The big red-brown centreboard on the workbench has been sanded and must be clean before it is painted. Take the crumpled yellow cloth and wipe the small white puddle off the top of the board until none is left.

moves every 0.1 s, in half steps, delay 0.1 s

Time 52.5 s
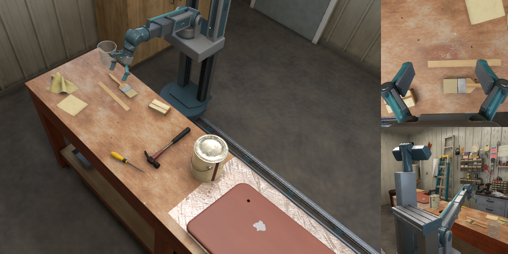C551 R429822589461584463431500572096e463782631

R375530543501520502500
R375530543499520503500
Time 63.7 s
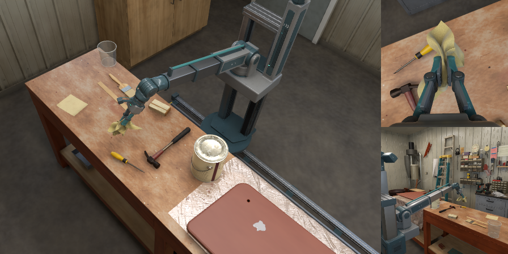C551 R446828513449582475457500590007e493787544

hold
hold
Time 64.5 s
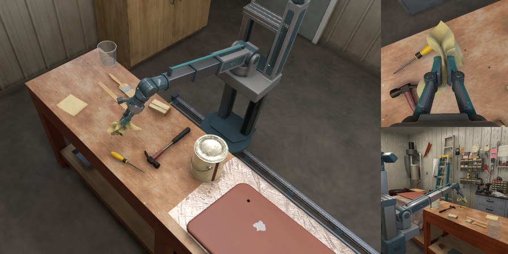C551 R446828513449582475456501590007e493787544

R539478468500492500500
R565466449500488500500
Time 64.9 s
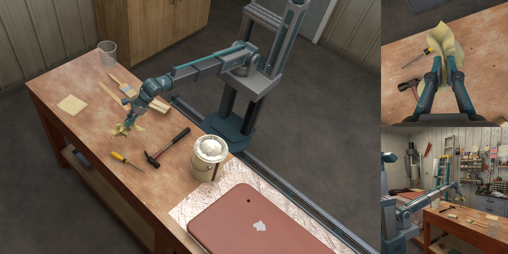C551 R453824507450582472452501588007e497784541

R596448425500484500500
R597448422500482500500
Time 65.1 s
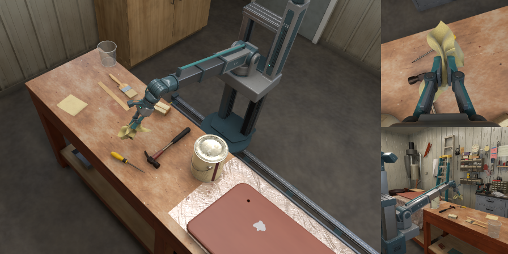C551 R459821503451582471449500586007e503781537

R597448422500482500500
R597448422500482500500
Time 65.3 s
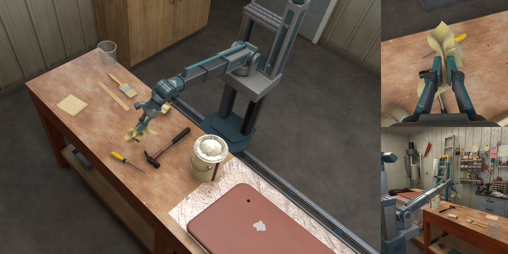C551 R470815494453582468444500583007e510777532

R598448424500482500500
R598448424500482500500
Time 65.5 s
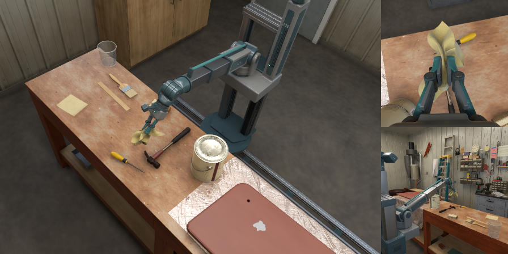C551 R478810487454582465440500580007e517773527

R597448422500482500500
R597450422500482500500
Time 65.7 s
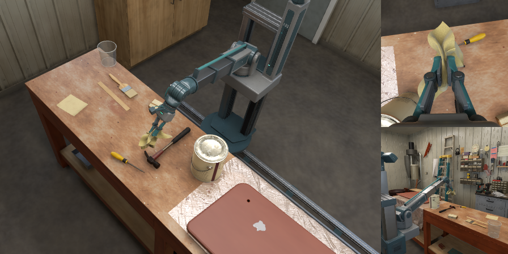C551 R485807482456582464436500577007e523769523

R599454421500482500500
R601456420500482500500
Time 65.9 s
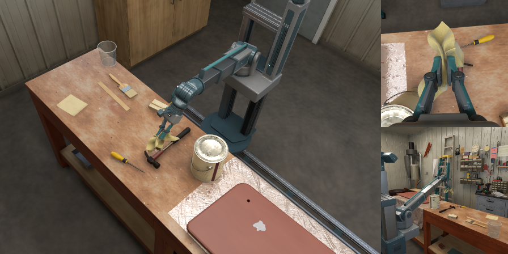C551 R495802474458582461431500573007e529765517

R603460420500482500500
R603466420500484500500
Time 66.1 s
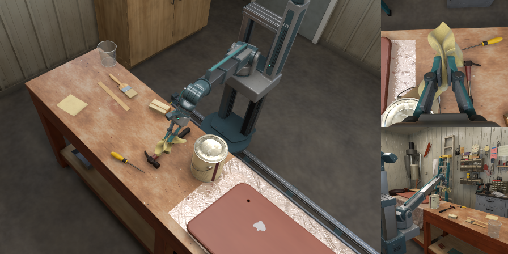C551 R504798467460582459428500569007e536761512

R602474418499486498500
R604480417499486498500
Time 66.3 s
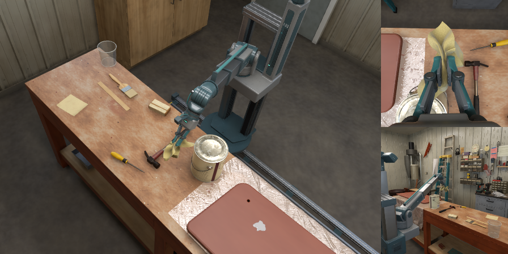C551 R513795460462582457425499566007e543758507

R606486416498486501500
R606494418498486501500
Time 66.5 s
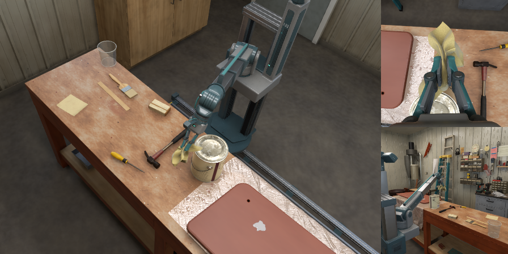C551 R522793452464582455422500563007e550756501

R606504418498486501500
R605518419500484500500
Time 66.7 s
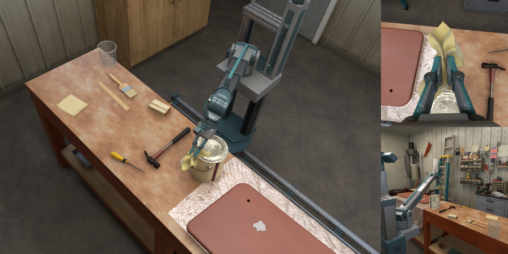C551 R529793447465582454420500560007e557756495

R602530418500484500500
R599544421498486501500
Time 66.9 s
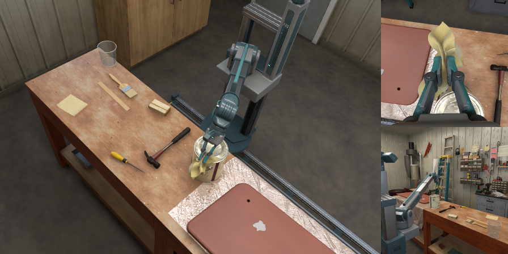C551 R538794440467582453418500557007e564756489

R596554425498486501500
R593564428498486501500
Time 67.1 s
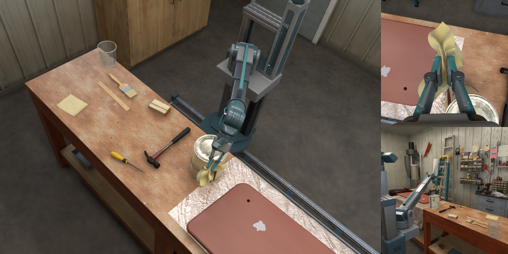C551 R549798431469581451415499553007e571759483

R591572429497486499500
R587578433497486499500
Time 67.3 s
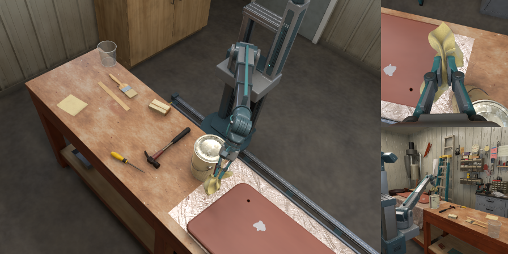C551 R557804425471581449413499549007e577764478

R583584434497486499500
R580588438498486501500
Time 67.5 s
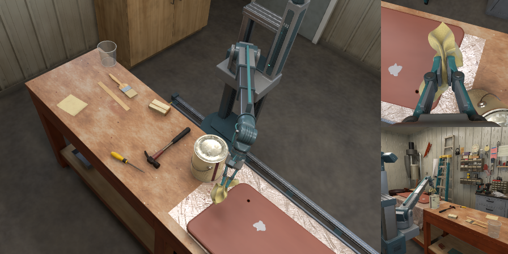C551 R563809420473581448411500546007e583770474

R576594439498486501500
R574596443498488501500
